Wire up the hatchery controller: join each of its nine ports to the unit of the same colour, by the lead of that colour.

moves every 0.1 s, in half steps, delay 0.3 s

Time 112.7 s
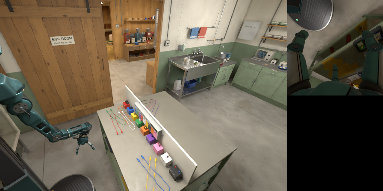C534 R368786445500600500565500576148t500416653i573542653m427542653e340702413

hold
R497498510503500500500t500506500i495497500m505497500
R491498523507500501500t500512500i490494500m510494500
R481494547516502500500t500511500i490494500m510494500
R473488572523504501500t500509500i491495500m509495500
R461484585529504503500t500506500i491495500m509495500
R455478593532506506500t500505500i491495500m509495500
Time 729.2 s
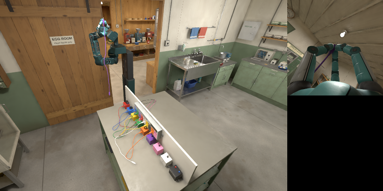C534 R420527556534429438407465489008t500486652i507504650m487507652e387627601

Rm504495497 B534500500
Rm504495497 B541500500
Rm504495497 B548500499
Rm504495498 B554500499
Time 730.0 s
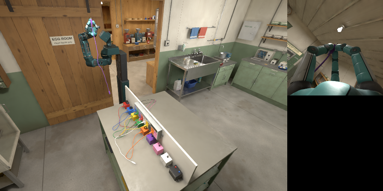C534 R397527544534429438407465490008t500486652i507504650m487507652e363627588

Rm504495497 B573500497
Rm503495498 B573500497
Rm503495498 B572500497
Rm503495498 B571500497
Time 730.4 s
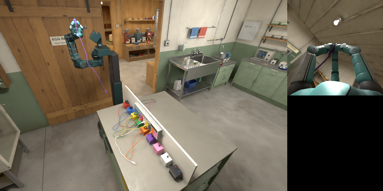C534 R367527528533429438407465490008t500486652i507504650m487507652e331627571

Rm504495498 B569500497
Rm504495498 B566500497
Rm504495498 B562500498
Rm504495497 B557500498
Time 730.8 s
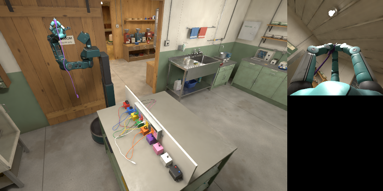C534 R339527514533429438407465491008t500486652i507504650m487507652e303627557

Rm504495497 B550500498
Rm504495497 B544500498
Rm504495498 B537500499
Rm503495498 B529500499
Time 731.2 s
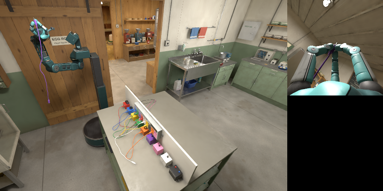C534 R315527501532429437407465491008t500486652i507504650m487507652e281627546

Rm504495498 B521500499
Rm504495498 B513500499
Rm504495498 B506500500
Rm504495497 B503500504
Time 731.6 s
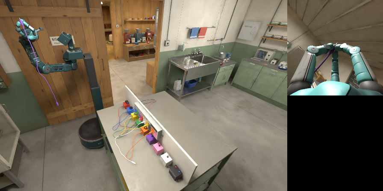C534 R301527495532429437407465492008t500486652i507504650m487507652e269627540

Rm504495497 B504500510
Rm504495497 B508500518
Rm504495498 B512500525
R494502495m504495498 B516500531
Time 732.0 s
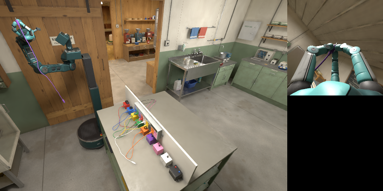C534 R301527494533429438407465491008t500486652i507504650m487507652e268627539

Rm504495498 B519500537
Rm504495497 B522501544
Rm504495497 B525501551
Rm504495497 B527501556
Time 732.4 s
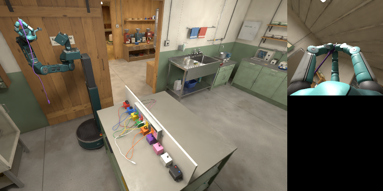C534 R306527491537429440408465484008t500486652i507504650m487507653e271627532

R501500498m504495498 B530502560
R500500497m504495498 B532502566
Rm504495498 B535502569
Rm504495497 B537502572
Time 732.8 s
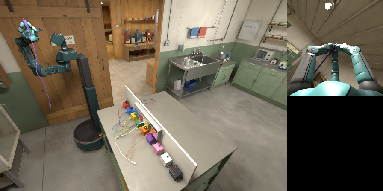C534 R318527487546429447411465470008t500486652i507504650m487507652e277627522

Rm504495497 B539503577
Rm504495497 B540503582
R503500500m504495498 B541503583
Rm504495498 B542504584
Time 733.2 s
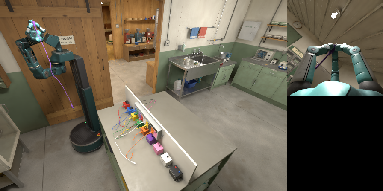C534 R332527483555429456418465455008t500486652i507504650m487507653e285627512

Rm504495498 B543504586
Rm504495497 B543504586
Rm504495497 B543504585
Rm504495497 B543504585
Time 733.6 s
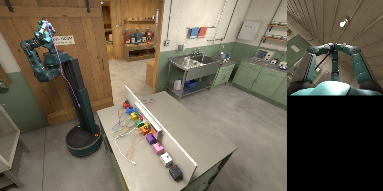C534 R355527484565429473434465434008t500486652i507504650m487507653e304627497

Rm504495498 B543504584
Rm504495498 B543504582
Rm504495498 B541504581
Rm504495497 B540503578
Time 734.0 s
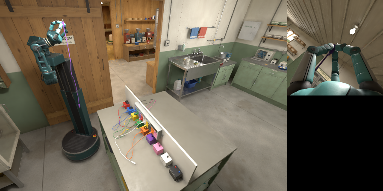C534 R375527490570429490452465419008t500486652i507504650m487507652e322627490

R502500501m504495497 B538503575
Rm504495497 B536503571
Rm504495498 B534503569
Rm503495498 B532503563
